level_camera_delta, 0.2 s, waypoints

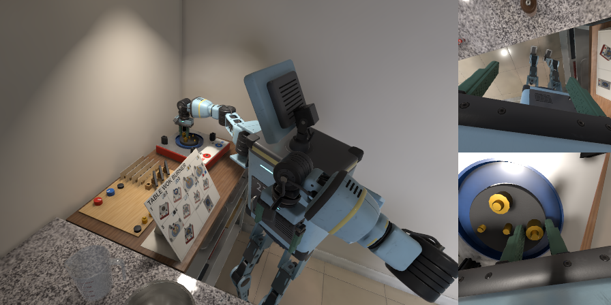R -210 837 1471, -1 100 1, -96 -1 27, 34. L 177 538 463, 0 100 0, -65 0 76, 110. Base. Camera 1825, 5 54 84, 99 -10 0

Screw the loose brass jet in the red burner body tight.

R500500500500500500482 B500500500
